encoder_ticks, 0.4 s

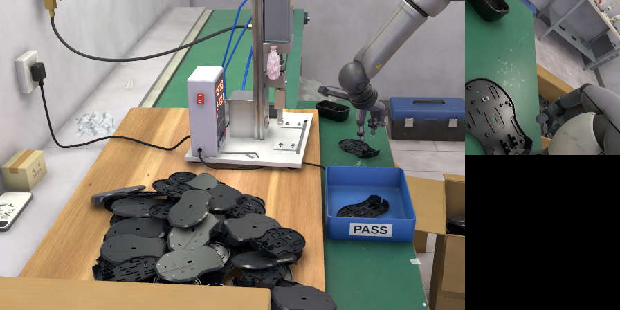R joints 129 38 2 92 108 67 -30, 415 -425 21, 1 -1 -100, -59 -81 0, 23, tips 13 14 105, 12 64 106, 5 36 62, -8 34 55. Torso joints 711. Camera 554 1032 670, 12 -89 -44, -99 -12 -3
3511,2479,2066,3090,3281,2812,1703,23,13,14,105,12,64,106,5,36,62,-8,34,55,711

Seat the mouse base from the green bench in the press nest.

3500,2449,2056,3122,3287,2788,1914,23,13,15,104,12,64,106,5,36,63,-8,34,55,711
